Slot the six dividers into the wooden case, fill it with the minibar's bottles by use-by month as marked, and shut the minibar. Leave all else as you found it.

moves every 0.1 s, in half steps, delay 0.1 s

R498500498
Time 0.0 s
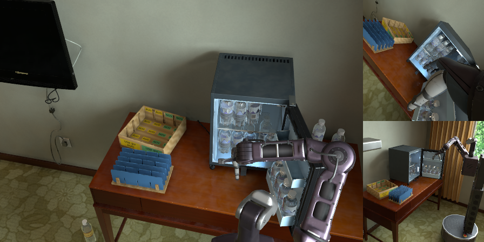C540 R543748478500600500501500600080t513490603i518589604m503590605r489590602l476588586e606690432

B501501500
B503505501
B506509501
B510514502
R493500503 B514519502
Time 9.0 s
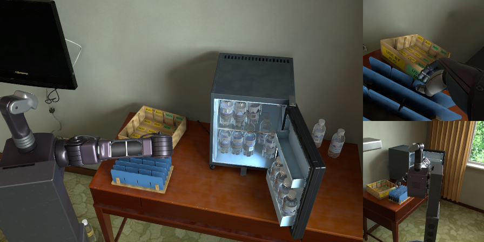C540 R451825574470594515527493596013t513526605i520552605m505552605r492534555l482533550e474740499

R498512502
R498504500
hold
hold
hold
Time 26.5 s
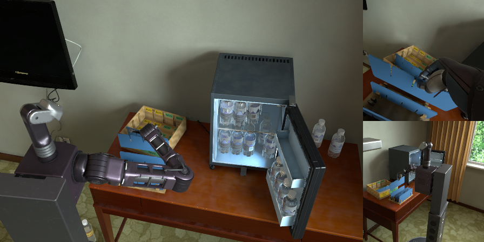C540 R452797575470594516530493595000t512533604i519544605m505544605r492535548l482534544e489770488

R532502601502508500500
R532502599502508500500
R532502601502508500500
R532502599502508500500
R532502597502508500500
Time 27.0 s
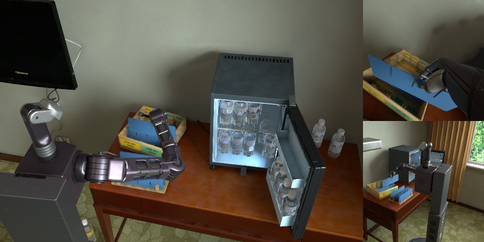C540 R461797601469593518536494593000t512533604i519544605m505544605r492535548l482534544e479774509

R529502590502508500500
R523500571502506498500
R516500549502504498500
R508500526502504498500
hold
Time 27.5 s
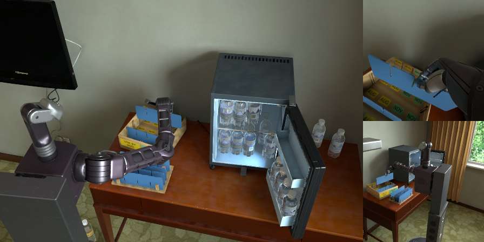C540 R467797620469593520540494592000t512533604i519544605m505544605r492535548l482534544e470770523

hold
R500500498
hold
hold
B501504498
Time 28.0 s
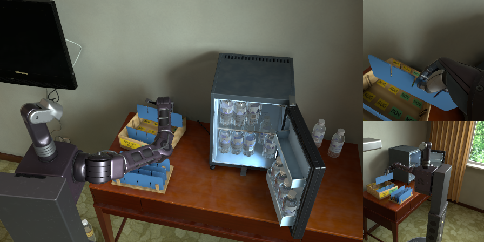C540 R468798621470593521541493591000t512533604i519544605m505544605r492535548l482534544e470770523

B504517494
B508531488
B511541485
B512542485
B509533488
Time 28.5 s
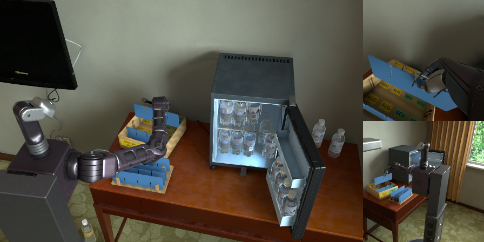C540 R459797623471593522544493590000t512533604i519544605m505544605r492535548l482534544e457770526

B505517493
hold
hold
hold
hold
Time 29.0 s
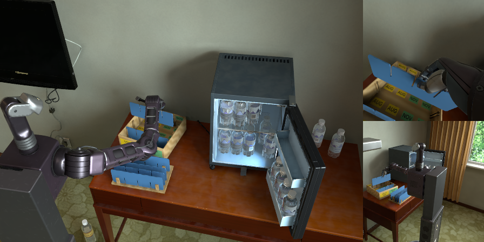C540 R458798624471593523546493589000t512533604i519544605m505544605r492535548l482534544e454770527

Ri499494498m500496499r500501499l500501499
hold
hold
R500512498500502500500m499494498
R498524498500504498500
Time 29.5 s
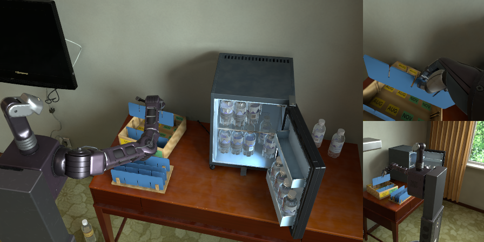C540 R457798624471593522546493589000t512533604i520544606m506545606r492536547l482535543e454771527

R498532498
R500530498500502498500
R500526498500502498500
R498522498
R496520497
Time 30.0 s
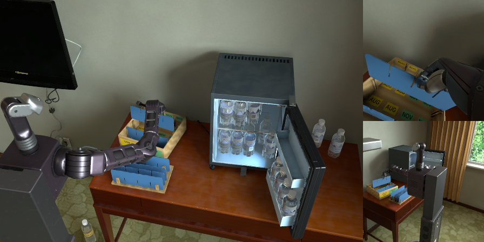C540 R457806624473593523548492588000t512533604i520544606m505544606r492536547l482535543e452774526

R496518499
R498518500
R498518498
R498512498
hold
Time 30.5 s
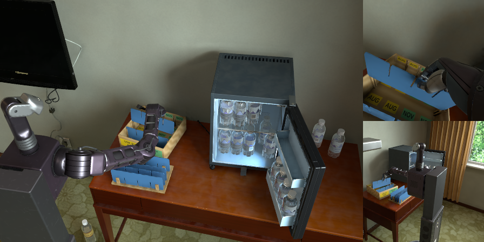C540 R458811624473593523548492588000t512533604i520544606m505545606r492536547l482535543e451776526

hold
hold
R496484499
R496470499
R496462499
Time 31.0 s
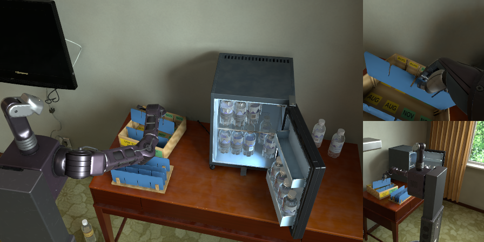C540 R457808624473593523548492588000t512533604i520544606m505544606r492536547l482535543e452775526

R498462498t503511496i499495498m500494496
R498464498
R498466498
R496480497
R498490500
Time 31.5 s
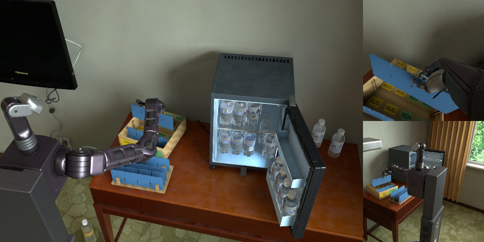C540 R457801624473593523548492588000t513533604i520544606m506544605r492536547l482535543e453772526

hold
hold
R496498497
hold
hold
hold
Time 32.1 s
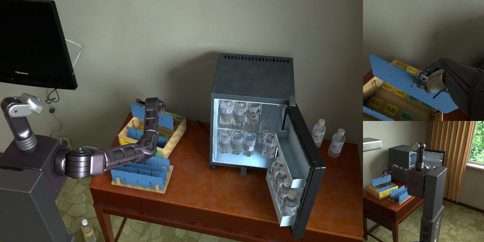C540 R457801624473593523548492588000t513533604i520544606m506544605r492536547l482535543e453772527

hold
R497498495
hold
Rt501512496m499495498
hold
hold
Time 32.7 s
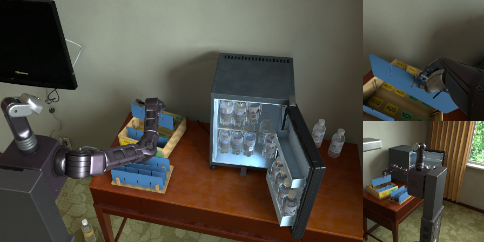C540 R457801624473593523548492588000t513533604i520545606m505544605r492536547l482535543e453772526

R498504500502496500500
R498512500504494499500
R498516500504492499500
R500516500504492499500
R498516500
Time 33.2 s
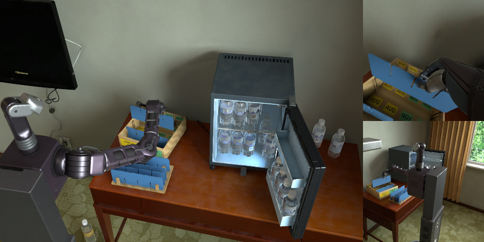C540 R457804624472593524543489590000t513533604i520545606m505544605r492536547l482535543e453774526

R496518499502498500500
R496518499
R498520498
R498520498
R498518498
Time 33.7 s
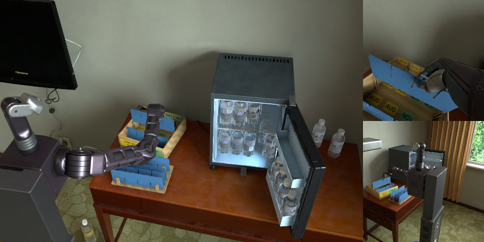C540 R457810624471593525542489590000t514534604i520545606m505544605r492536547l482535543e452776525

R498512498
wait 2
Rt499511496
R503500496
R503492496
R503480496
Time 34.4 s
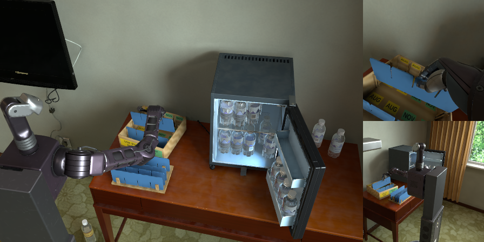C540 R456811624471593525542489590000t514534604i520545606m505544605r492536547l482535543e451776526

R503468496
R500462498
R496462499
R496464499
R498472500
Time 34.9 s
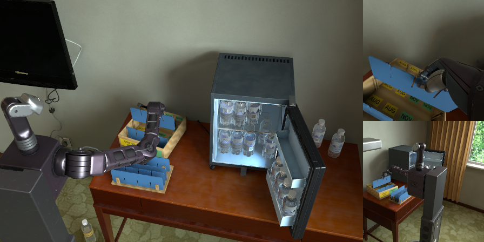C540 R457803624472593525542489590000t513534604i520545606m505545605r492536547l482535543e453773526

R498484498
R498494498
hold
hold
R496506497502502502500
